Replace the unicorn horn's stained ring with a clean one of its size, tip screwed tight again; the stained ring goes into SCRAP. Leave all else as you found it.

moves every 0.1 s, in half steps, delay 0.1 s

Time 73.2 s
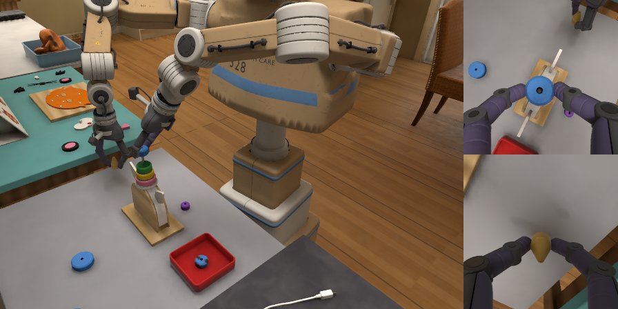C533 R411651477504600498404504527018t500483646i500517646e407549521 L444613436454587519536499593025t500520645i500478646e529535408

L504532502
L502520500t500489496i500517495
L504510502t500496499i500506499
Lt500501500i500499500
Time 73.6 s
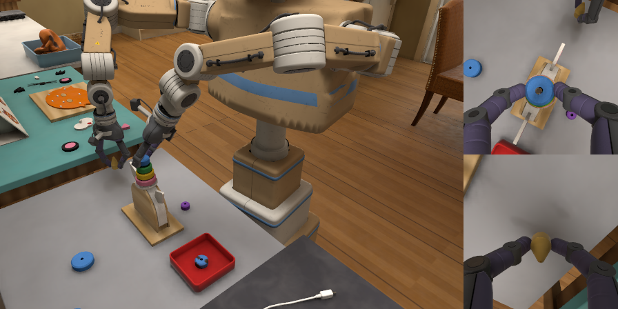C533 R411651477504600498404504527018t500483646i500517646e407549521 L444619436454587519536499593026t500521645i500478646e527539408

Lt500503500i500497500
Lt500505500i500496500
Lt500513500i500490500
Lt500510500
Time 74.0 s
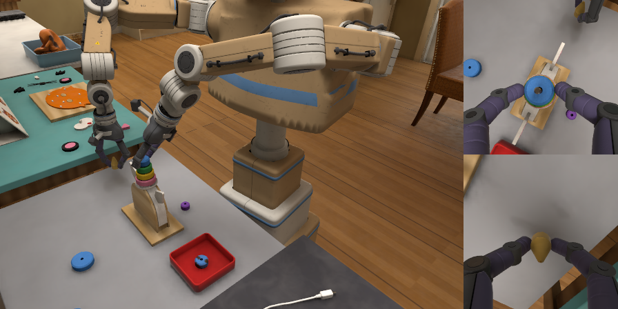C533 R411651477504600498404504527018t500483646i500517646e407549521 L444619436454587519536499593034t500525646i500474646e527540408

Li500494500
Li500498500
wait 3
L510482499498494500500
L522470500498488500500t500501500
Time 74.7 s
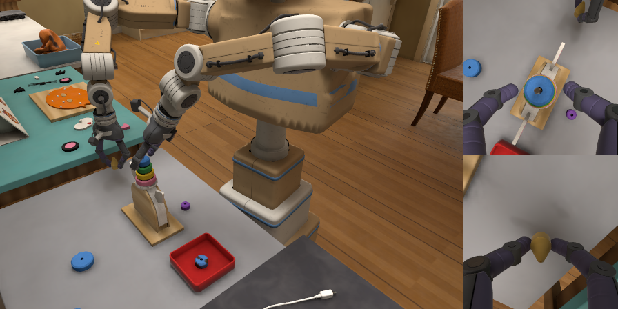C533 R411651477504600498404504527018t500483646i500517646e407549521 L444619436454587519536499593050t500534646i500467646e527540408

L549486503500478500500
L571516509502472500500
L574550518500468500500
L567574529500466498500
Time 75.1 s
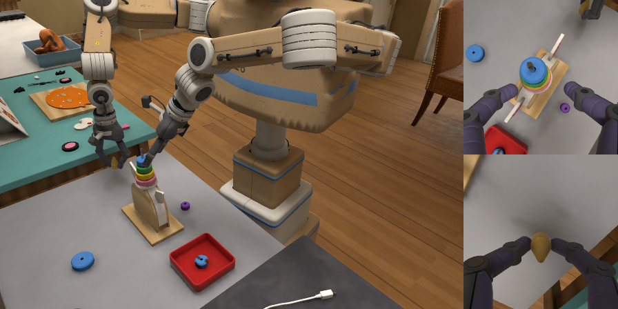C533 R411651477504600498404504527018t500483646i500517646e407549521 L453618436452587512522499597051t500534646i500467646e532537404

L552588537500466498500
L540594538500464500500
L528594537500466500500
L520590534500468500500
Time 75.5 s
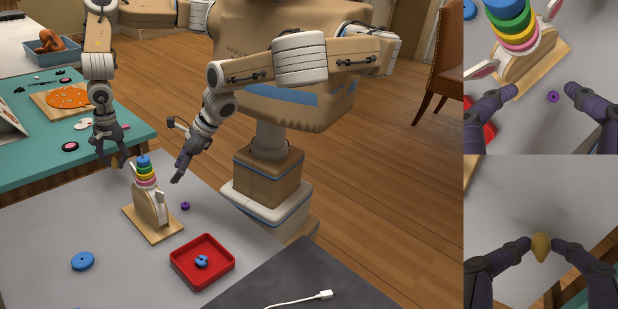C533 R411651477504600498404504527018t500483646i500517646e407549521 L464635442451587499497499600051t500534646i500467646e527547406

L513578527498472500500
L510564519498476500500
L507546511e492554519
L504530504500494500500e504544500
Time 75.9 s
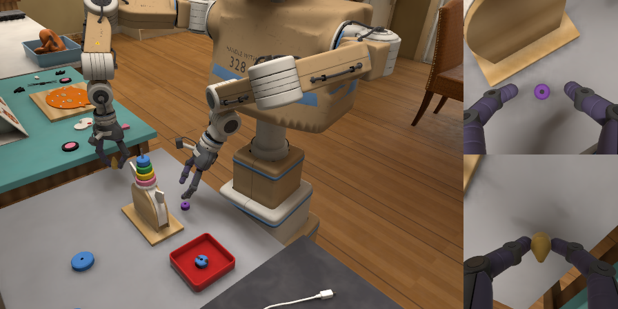C533 R411651477504600498404504527018t500483646i500517646e407549521 L467653448452587489477500597051t500534646i500467646e519561415

L504514500
hold
hold
hold
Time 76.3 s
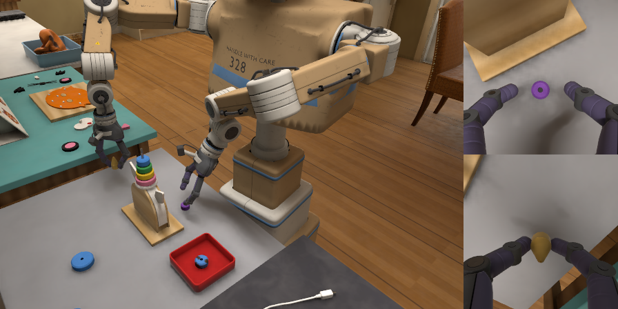C533 R411651477504600498404504527018t500483646i500517646e407549521 L467657449453587488475500597051t500534646i500467646e520567416

hold
L502510498
L502524498
L502536498e510536495
L502538500e514546495
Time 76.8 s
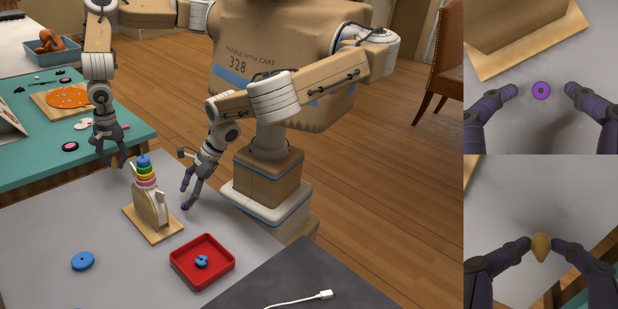C533 R411651477504600498404504527018t500483646i500517646e407549521 L467660448453587488475500597051t500534646i500467646e520568416

L502532498e512538497
L502520500
L502508500
hold
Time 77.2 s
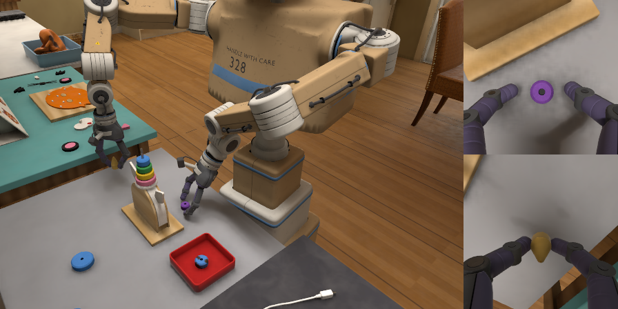C533 R411651477504600498404504527018t500483646i500517646e407549521 L467667448453587488474500597051t500534646i500467646e522575416

Li500499500
Lt500496500i500505500
hold
Lt500496500
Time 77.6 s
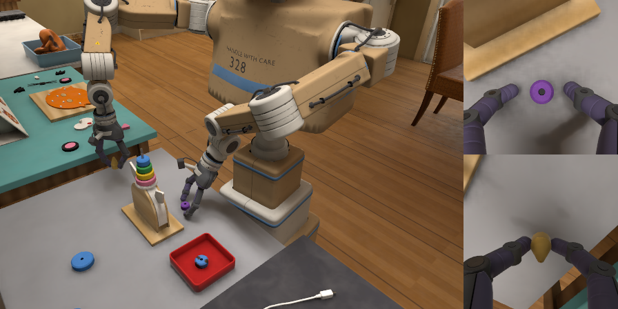C533 R411651477504600498404504527018t500483646i500517646e407549521 L467667448453587488475500597047t500533646i500468646e522576416

Lt500496500i500505500
Lt500496500i500505500
Lt500496500
Lt500496500i500504500
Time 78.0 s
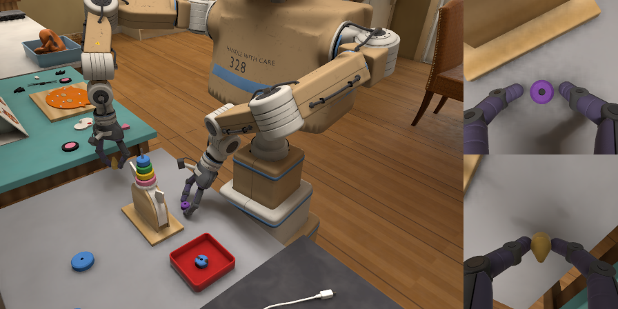C533 R411651477504600498404504527018t500483646i500517646e407549521 L467667448453587488475500597037t500528646i500473646e522576416

Lt500496500i500504500
Lt500496500i500504500
Lt500496500i500504500
Lt500496500i500504500
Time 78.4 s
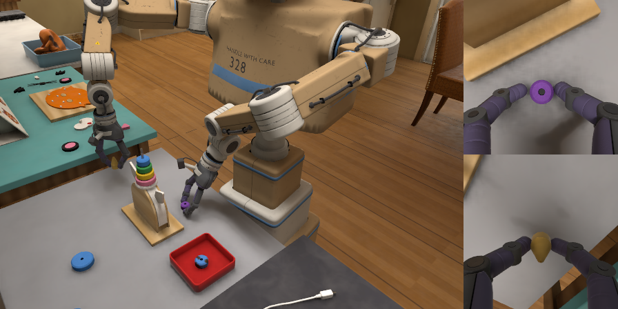C533 R411651477504600498404504527018t500483646i500517646e407549521 L467667448453587488475500597028t500523646i500477646e522576416

Lt500496500i500504500
L504496502t500496500i500504500
L504482502t500499500i500501500
L502468500t500495498i500509497
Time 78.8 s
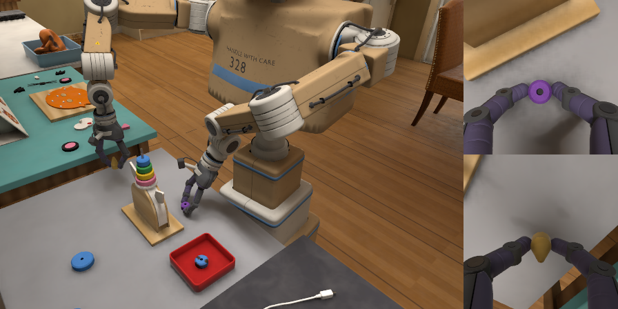C533 R411651477504600498404504527018t500483646i500517646e407549521 L467667448453587488475500597023t500519646i500480647e522576416

L502462500t500490496i500516494
L502464500t500494498i500510497
L502478500t500494498i500510497
hold
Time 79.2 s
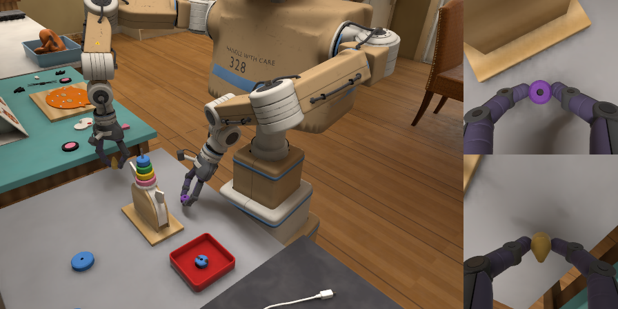C533 R411651477504600498404504527018t500483646i500517646e407549521 L467661448452587488475500597020t500519645i500481646e522572414

hold
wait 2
L502478500500506500500
L502454496500512500500
L497426488500518502500
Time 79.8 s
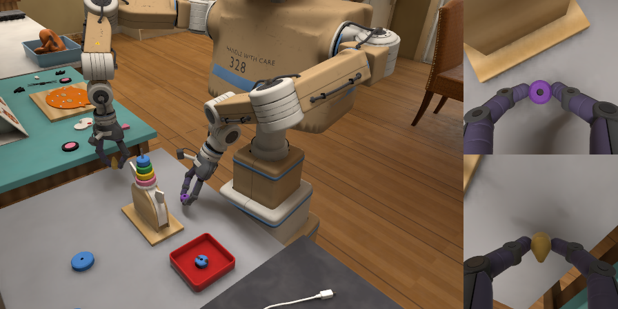C533 R411651477504600498404504527018t500483646i500517646e407549521 L467659448453587489476500597021t500519646i500481646e522570414

L490406485500524500500t500493498i500511497
L486396483500528500500t500491497i500513495
L480388480500528500500t500490496i500516494
L474388479500528500500t500488496i500518493
